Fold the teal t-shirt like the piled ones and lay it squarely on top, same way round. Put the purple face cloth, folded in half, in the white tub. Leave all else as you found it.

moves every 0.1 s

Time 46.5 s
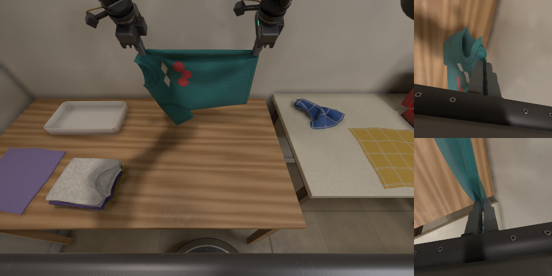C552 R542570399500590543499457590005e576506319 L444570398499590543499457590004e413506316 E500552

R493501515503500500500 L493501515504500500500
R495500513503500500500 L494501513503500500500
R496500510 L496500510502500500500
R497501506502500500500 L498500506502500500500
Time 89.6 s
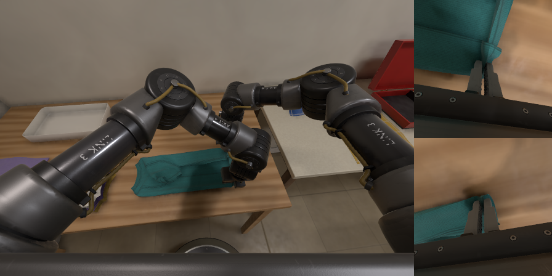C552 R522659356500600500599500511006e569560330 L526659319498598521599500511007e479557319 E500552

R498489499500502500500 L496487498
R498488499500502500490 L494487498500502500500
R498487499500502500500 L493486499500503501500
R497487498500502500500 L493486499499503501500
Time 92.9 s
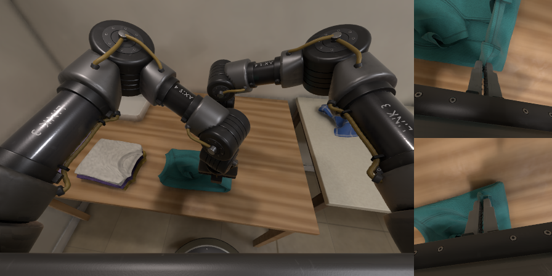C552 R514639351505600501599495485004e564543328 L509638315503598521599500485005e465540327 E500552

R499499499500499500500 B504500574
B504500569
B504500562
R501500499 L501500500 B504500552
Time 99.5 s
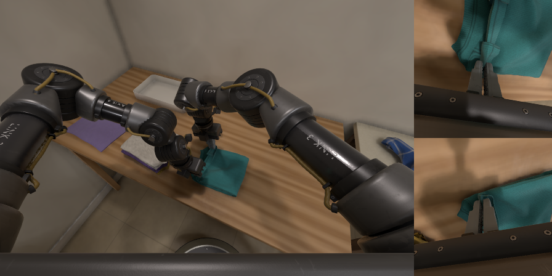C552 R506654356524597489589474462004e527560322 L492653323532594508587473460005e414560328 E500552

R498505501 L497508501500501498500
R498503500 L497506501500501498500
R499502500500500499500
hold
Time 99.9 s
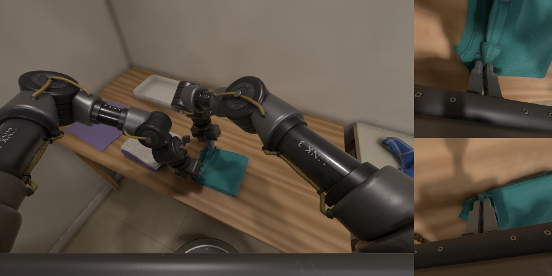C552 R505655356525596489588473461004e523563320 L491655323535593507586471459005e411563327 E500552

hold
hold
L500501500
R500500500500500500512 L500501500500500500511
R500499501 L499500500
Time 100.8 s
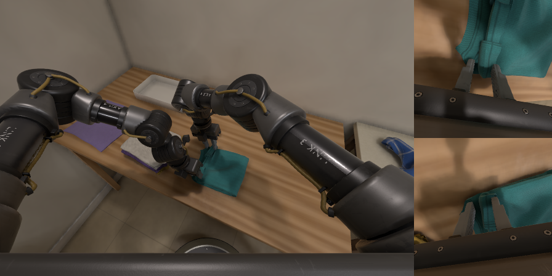C552 R505654356523597489588474461030e525561321 L490654323533594508587473459030e412561327 E500552

R501488500501500503506 L501487500501500503506
R501485500502501505500 L500484500502499505500
R502482500503500507500 L502482499503499507500
R505480498503498508500e540473513 L505481498503498508500
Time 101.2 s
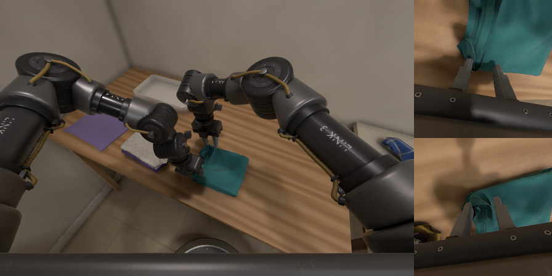C552 R505648356517598492590481460036e536554326 L490648323527596511589480458036e418553329 E500552

R508481497503498509500e544473512 L508481497503497509500
R509483495503498509500 L509483496503497509500
R509488495503498509500 L509488495503497508500
R508492497503497508500 L508492496503497507500
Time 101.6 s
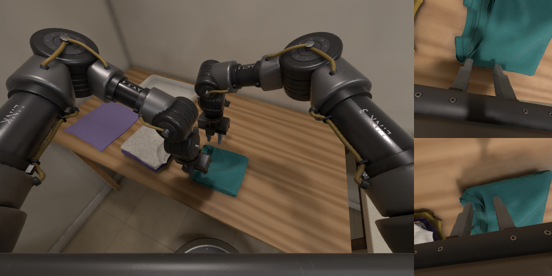C552 R508641355505600498593495463036e553545330 L493641322515598516592492462036e433544330 E500552

R505496498502498505500 L506496498502497505500
R502498499
R499499499500500501500
L498500499
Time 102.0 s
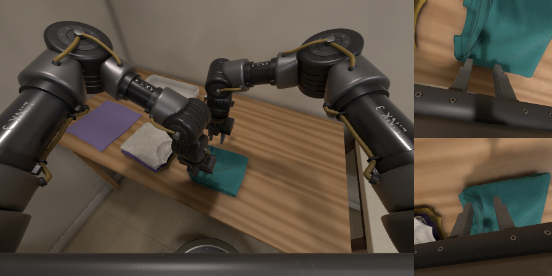C552 R510639354500600500593500464036e560544330 L495640321510598518593497464036e440541330 E500552

R501500500 L500499499
hold
L501500500 B500500495
B500500481
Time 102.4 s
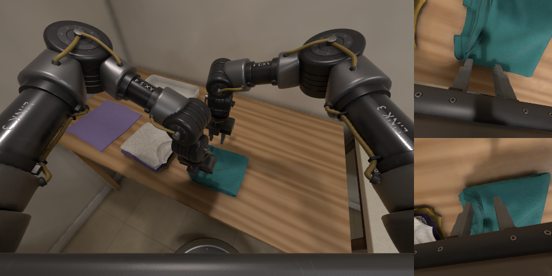C552 R510639354499600500593501464036e560544330 L495640321510598518593497464036e440541330 E500552

B500500463
R502500500 L502500500 B500500450
B500500448
B500500457
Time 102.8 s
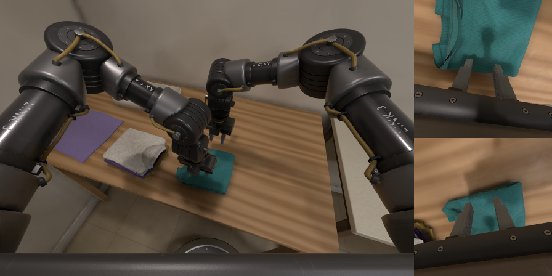C552 R510640354499600500593500464036e560544330 L495640321510598518593497464036e440541330 E500552

B500500476
hold
R496500499
L498500500
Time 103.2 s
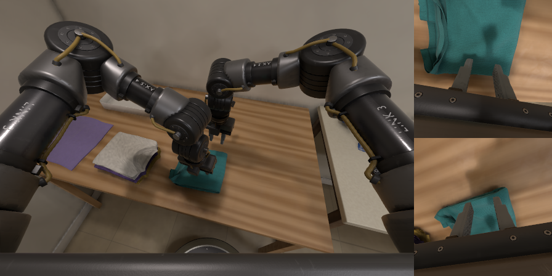C552 R510639354499600500593501464036e561544330 L495640321510598518593497464036e441541330 E500552

hold
hold
hold
hold
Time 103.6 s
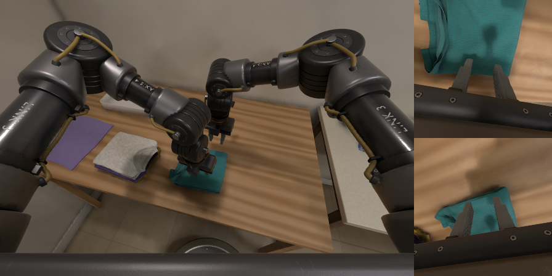C552 R510640354499600500593501464036e560545330 L495640321510598518593497464036e440541330 E500552

hold
R502500498500499501500 L503500498500499501500
R504500496501498503500 L506500495501498503500
R507501494501497504500 L509500493502497505500
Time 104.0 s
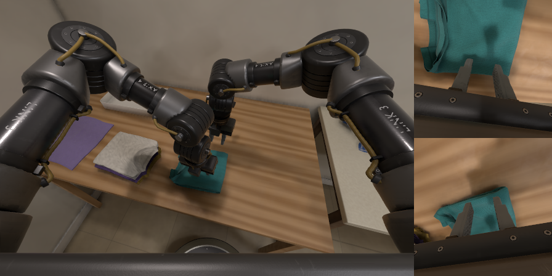C552 R511640353498600500594502466036e563545330 L496640320508598518594499465036e444541329 E500552

R509501493501496505500 L511501492502496505500
R509502493502495505500 L513501491502495506500
R508503492502496506500 L513502491502495506500
R508504492502496506500 L513503490502496506500
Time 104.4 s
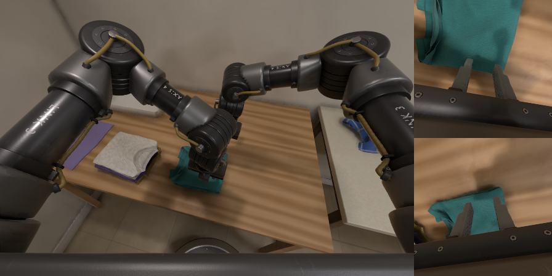C552 R514641350490599503595510471036e573546330 L501640316499598521596507472036e458541327 E500552

R509505493502497506500 L513504491502496506500
R508506494501498505500 L513505492502497506500
R507507495501499504500 L512506493502498506500
R506509495501499504500 L511508494502498505500
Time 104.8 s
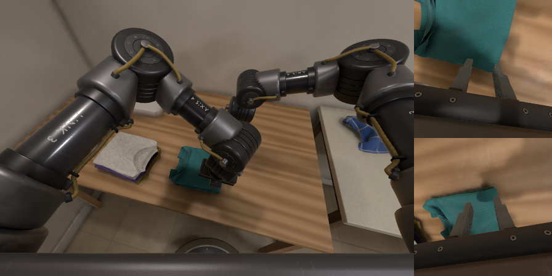C552 R517643348483598504595518475036e582548329 L506643313489597524596516476036e471543323 E500552

R506510496501499504500 L510510495502498504500
R505509497501499503500 L509511496501499504500e517516493
R504509498501499503500 L508511497501499503500e510524497
R503508499 L505509498501499502500e504525498
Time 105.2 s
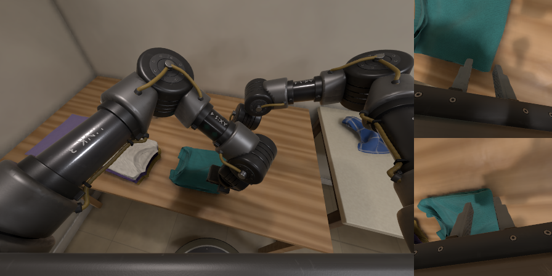C552 R519648347478597506595523477036e588553328 L510648312483595525595522479036e479550320 E500552

R502507499500500501500 L503507499e501518499
L501504500e499510500
R500501499
hold
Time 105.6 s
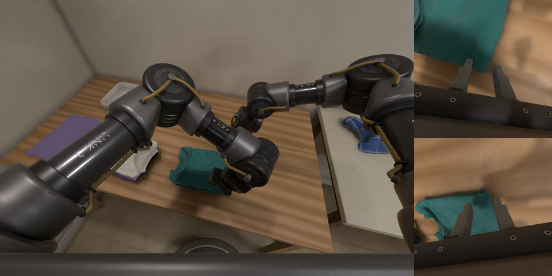C552 R520650346477597506594524477036e589554328 L511650311482595526595523480036e479556320 E500552

hold
hold
hold
R499504500 L499503500
R496512501500500501500 L497511499500500501500
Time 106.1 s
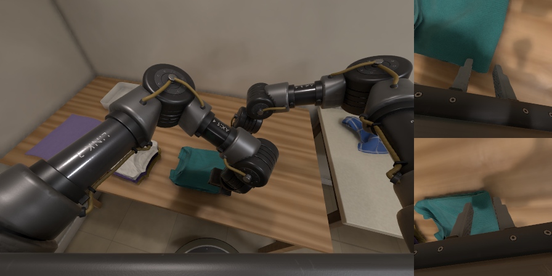C552 R520651346477597506594524477036e589555328 L511651311482595526595523479036e479556320 E500552

R495517501 L496517499
R497518501 L497518500
R499515500 L499514500
R500511500 L500511500
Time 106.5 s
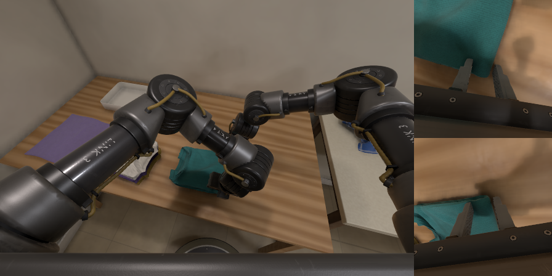C552 R519658346476597505594525477036e587560328 L510658311481595526595524480036e479561319 E500552

R499506499 L500507500
R499503500 L499504500
R499502500 L499502501
R500502500 L499502501
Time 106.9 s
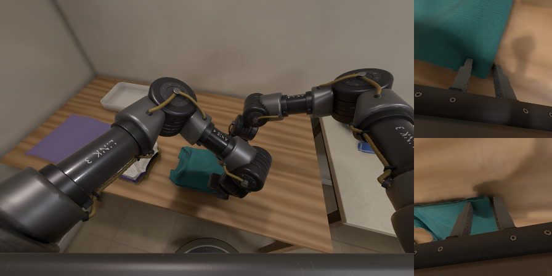C552 R519659346476597506594525477036e587562328 L510659311481595526595524479036e479563319 E500552

R500502500
R499502500 L500502500
R499502500
R499502500
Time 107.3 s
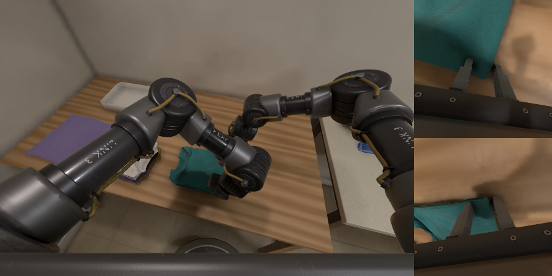C552 R518660347476597506594525477036e586562328 L510660312482595526595524479036e479563319 E500552

hold
R500502501
L499502501
hold
R500502501500500500493 L500502501500500501493
hold
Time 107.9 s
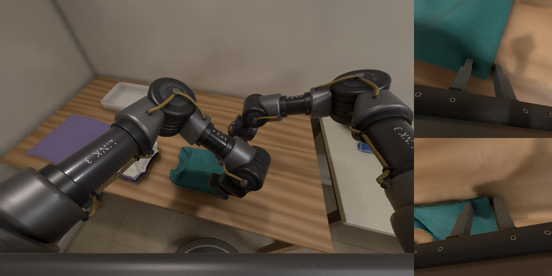C552 R518660347476597506594524477036e586562328 L510660312482595526595524479034e479563319 E500552

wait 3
R500502500
hold
hold
L499502501
hold
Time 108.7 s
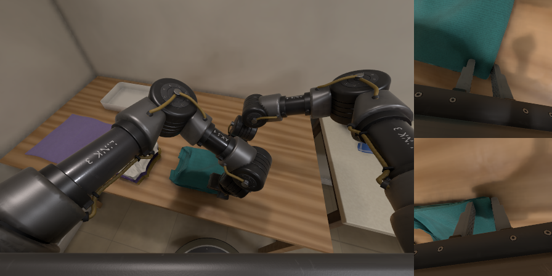C552 R518660347476597506594525477029e586563328 L510660312481595526595525479029e479563319 E500552

R500502500500500500490 L499502501500500500490
R500503500500500500490 L499501501500500500490
L499501501500500500490
R500502500 L500501500
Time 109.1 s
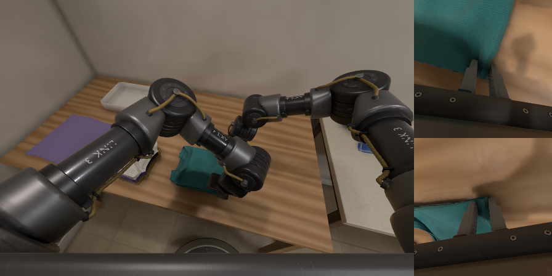C552 R518661347476597506594525477020e586563328 L510660312481595526595524479020e479563319 E500552

L500502500
hold
R500502500500500500493 L500501500500500500494
hold
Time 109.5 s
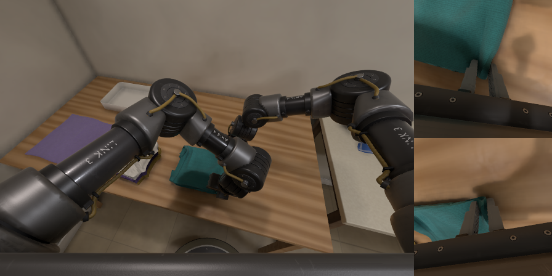C552 R518660347475597506594525477016e586563328 L510660312481595526595525479020e479563319 E500552

R501503499500500499492 L500502501
R501503499500500499492
R501504499499500499495 L500502500499500500492
R501503499499500500495 L500502500499500500492
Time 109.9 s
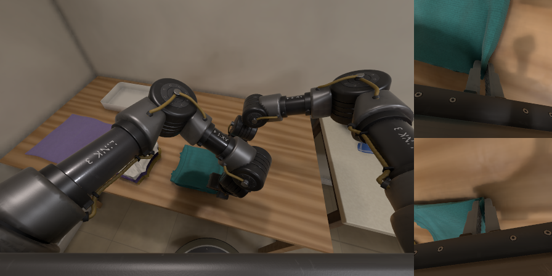C552 R518660347476597506594525477008e587563328 L510660312481595526595525479010e480563319 E500552

L500503500500500500495
L500502500500500499495
L501502500500500499495
hold
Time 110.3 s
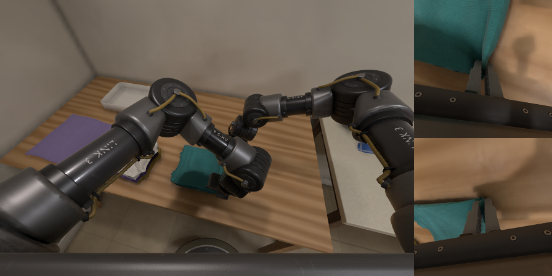C552 R518660347475597506594526477008e587563328 L510660312481595526595525480008e479563319 E500552

hold
R501503499
hold
R501503499
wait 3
R501500499499499498500 L500499500499501499500
R501496499499499497500 L500495500498501498500
R500492500499500497500 L499492500e494487505
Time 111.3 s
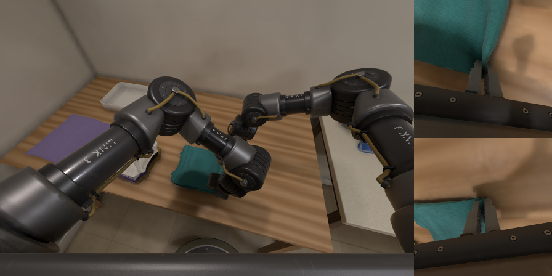C552 R518659347477597506594524477008e585561328 L509659312482595526595524479007e478562319 E500552

R498488501 L499489500499500498500e498481503
R498484501499500498500 L499485500499500498500e500475502
R498482500 L498482500499500498500e497471503
R496481500500500498500e497493501 L496480500499500498500e493475504
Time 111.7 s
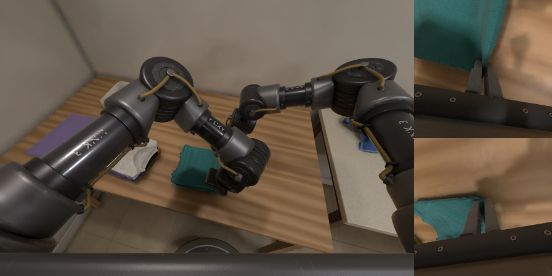C552 R517652347480598505595521477008e584556329 L509652312485596524595521478007e478551320 E500552

R495478501500500497500e490481503 L495478501500501497500
R494478501499500496500e486477504 L494478501499501497500
R492475502499500496500 L492476502499500496500e485474504
R490475502499500496500 L490475503499500496500e482467504
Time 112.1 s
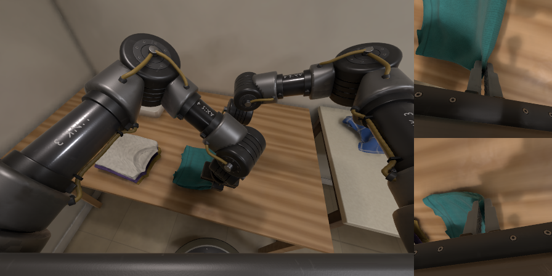C552 R515643347484599504596516477008e579549330 L507642312489597524596516477007e472542322 E500552

R490474503499500496500 L488475503499501496500e480469503
R488474503498500495500 L487474502498501496500
R487473503498500495500 L486473503498500495500
R486473504499500495500 L487473504499500495500
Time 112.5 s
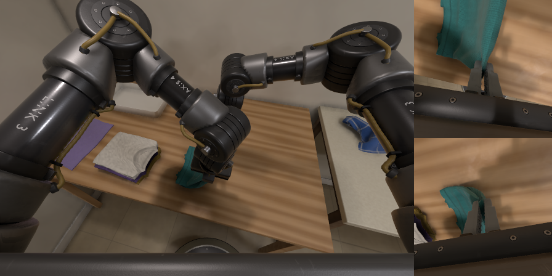C552 R510631349491600502597509476008e570540330 L501631314496597522597509476007e461530324 E500552

R487472503499500495500 L488473503499500496500
R489472502499500496500 L489472502499501496500
R491471502499500496500e479473494 L491471502499501496500
R491471502499500496500e478467491 L491471502499500497500
